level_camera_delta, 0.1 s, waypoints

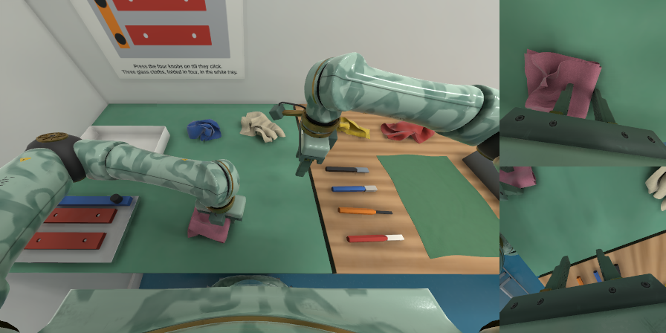R 133 351 257, -1 100 0, 17 1 99, 50. L -71 478 156, -3 100 1, 98 3 -19, 36. Base. Head 0 55. Camera 1292, 0 82 57, 100 0 0

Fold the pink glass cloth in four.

R499500500500499500500 L495501501500500499497 B500500500 E499500
